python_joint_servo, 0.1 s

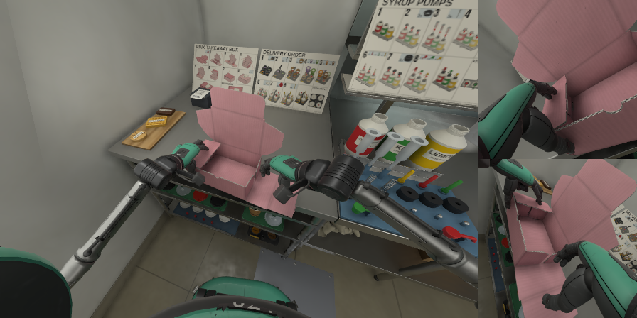R joints 30 46 -44 134 32 -70 34, 401 -49 104, 10 12 -99, 85 51 15, 60, tips 15 9 124, 24 85 126, 6 84 126, -10 40 66, -21 39 59. L joints -1 33 -10 127 11 -54 22, 486 210 68, 38 -2 -93, -91 15 -38, 93, tips 14 1 125, 24 -108 123, 6 -107 123, -10 -42 59, -21 -40 53. Torso joints 273. Base. Head 7 42. Camera 116 16 508, 68 9 -73, 12 -99 -1
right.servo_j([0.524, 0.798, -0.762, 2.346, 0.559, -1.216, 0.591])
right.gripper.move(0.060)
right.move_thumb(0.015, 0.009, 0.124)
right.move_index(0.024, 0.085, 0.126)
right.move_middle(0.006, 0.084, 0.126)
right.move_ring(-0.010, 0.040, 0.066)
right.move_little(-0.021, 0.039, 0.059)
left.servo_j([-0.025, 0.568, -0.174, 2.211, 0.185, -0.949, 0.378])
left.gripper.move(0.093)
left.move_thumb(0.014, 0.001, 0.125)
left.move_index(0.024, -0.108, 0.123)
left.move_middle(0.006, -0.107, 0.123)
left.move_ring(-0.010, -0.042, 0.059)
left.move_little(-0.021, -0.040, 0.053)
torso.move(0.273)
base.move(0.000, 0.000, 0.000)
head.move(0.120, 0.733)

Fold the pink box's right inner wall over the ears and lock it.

right.servo_j([0.413, 1.004, -0.681, 2.333, 0.741, -0.885, 0.414])
right.move_thumb(0.015, 0.010, 0.124)
right.move_middle(0.006, 0.085, 0.126)
left.servo_j([0.003, 0.570, -0.196, 2.170, 0.214, -0.990, 0.367])
left.gripper.move(0.078)
left.move_thumb(0.015, -0.002, 0.126)
left.move_index(0.023, -0.097, 0.127)
left.move_middle(0.006, -0.094, 0.126)
